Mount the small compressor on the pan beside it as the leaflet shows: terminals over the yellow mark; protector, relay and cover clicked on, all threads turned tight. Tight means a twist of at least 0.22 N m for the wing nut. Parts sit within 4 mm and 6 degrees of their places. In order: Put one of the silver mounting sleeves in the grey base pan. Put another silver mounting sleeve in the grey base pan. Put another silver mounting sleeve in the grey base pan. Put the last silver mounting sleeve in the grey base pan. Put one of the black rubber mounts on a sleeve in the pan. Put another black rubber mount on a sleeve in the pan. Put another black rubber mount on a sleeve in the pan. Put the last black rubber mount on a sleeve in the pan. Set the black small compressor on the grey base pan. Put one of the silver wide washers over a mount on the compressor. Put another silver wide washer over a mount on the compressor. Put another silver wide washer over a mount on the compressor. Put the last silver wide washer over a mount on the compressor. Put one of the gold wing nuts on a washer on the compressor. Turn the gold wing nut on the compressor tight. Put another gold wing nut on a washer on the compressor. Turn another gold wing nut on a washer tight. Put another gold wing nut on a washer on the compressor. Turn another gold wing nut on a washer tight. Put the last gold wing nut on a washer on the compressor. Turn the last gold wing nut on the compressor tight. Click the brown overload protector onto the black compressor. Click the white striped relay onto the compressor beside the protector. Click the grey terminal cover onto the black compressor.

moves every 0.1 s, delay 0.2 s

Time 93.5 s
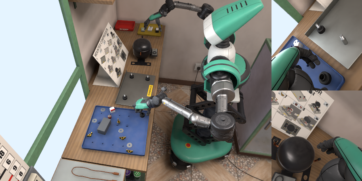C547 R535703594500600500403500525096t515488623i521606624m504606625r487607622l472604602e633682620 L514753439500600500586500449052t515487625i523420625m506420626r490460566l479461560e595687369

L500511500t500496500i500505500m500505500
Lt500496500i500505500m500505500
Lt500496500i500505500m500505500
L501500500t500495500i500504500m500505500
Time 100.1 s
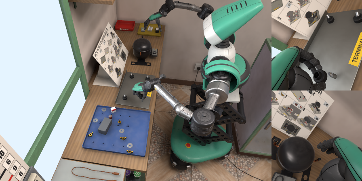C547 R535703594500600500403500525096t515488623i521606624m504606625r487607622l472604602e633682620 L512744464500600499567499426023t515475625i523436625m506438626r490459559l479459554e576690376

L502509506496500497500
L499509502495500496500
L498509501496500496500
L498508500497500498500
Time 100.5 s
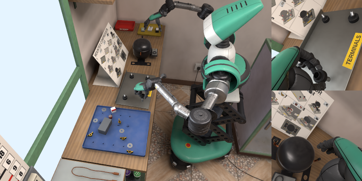C547 R535703594500600500403500525096t515488623i521606624m504606625r487607622l472604602e633682620 L515748467503600496567495426023t515475625i523436625m506438626r490459559l479459554e573691378

L499506499
L502503500
L504501501
L503501499
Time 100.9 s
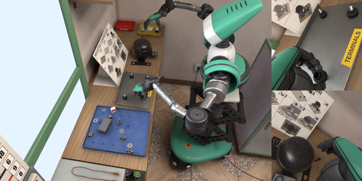C547 R534703594500600500403500525096t515488623i521606624m504606625r487607622l472604602e633682620 L514751467505600493567491426023t515475625i523436625m506438626r490459559l479459554e571692380

L501501497
L501501497502500501500
L503501498503500502500
L503502497505500504500
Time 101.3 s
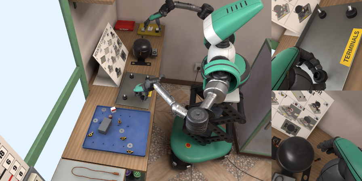C547 R535703594500600500403500525096t515488623i521606624m504606625r487607622l472604602e633682620 L515751467505600493567491426024t515475625i523436625m506437626r490459559l479459554e571692379

L501503497506500506500
L501506498505500505500
L501510500
L500514500501500500500
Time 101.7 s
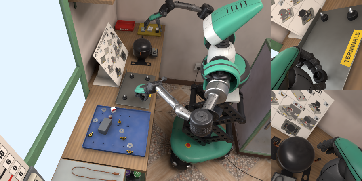C547 R535703594500600500403500525096t515488623i521606624m504606625r487607622l472604602e633682620 L515751467498600500567501426024t515475625i523435625m506437626r490459559l479459554e575692377

L500516500
L500512499
L500506500t501495499i500502500m500502499r500499500
L501503500i500502500
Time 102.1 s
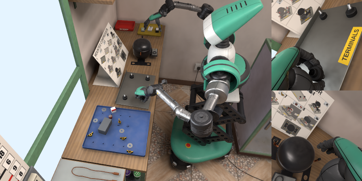C547 R534703594500600500403500525096t515488623i521606624m504606625r487607622l472604602e633682620 L515756467498600502567503426016t515470624i523438625m506441625r490459559l479459554e576693376

hold
Lm500501500
Lt500498500i500502500
Lt500499500i500501500
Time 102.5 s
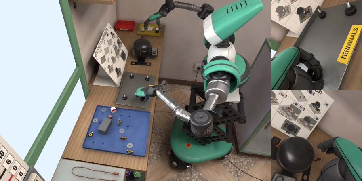C547 R535703594500600500403500525096t515488623i521606624m504606625r487607622l472604602e633682620 L515757467498600502567503426013t515468623i523439625m506442624r490458559l479459554e576693377

hold
Lt500500499i500500499m500499500
Lt500501500i500499500
Lt500502500i500498500m500498500
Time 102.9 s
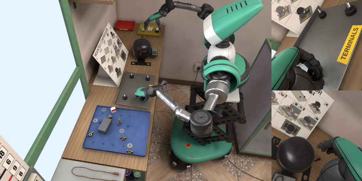C547 R535703594500600500403500525096t515488623i521606624m504606625r487607622l472604602e633682620 L515757467498600502567503426013t515468624i523439625m506442624r490458559l479459554e576693377

Lt500503500i500497500m500497500
Lt500503500i500496500m500496500
Lt500509500i500491500m500488500r500500502l500500502
Lt500514501i500486501m500483501r500501505l500501504
